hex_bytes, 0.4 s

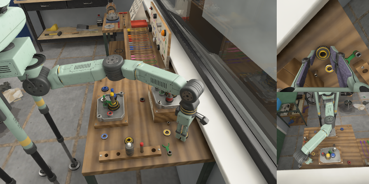R 181 676 509, 0 100 1, -58 1 -81, 43. Base. Camera 708, -2 65 76, 100 3 0

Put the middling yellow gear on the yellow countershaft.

47797D60B7F68058D0B90800800800
